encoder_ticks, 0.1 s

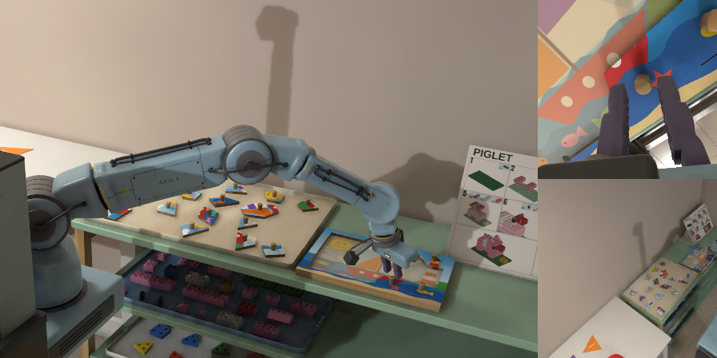R joints 55 69 1 49 -3 52 -45, 519 -600 56, 29 -17 -94, -50 -87 0, 22. Torso joints 499. Base. Camera -910 -811 859, 86 31 -39, 37 -93 7
2674,2837,2060,2605,2010,2636,1540,22,499,0,0,2048

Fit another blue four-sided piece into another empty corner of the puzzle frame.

2652,2808,2047,2648,2013,2622,1573,22,499,0,0,2048
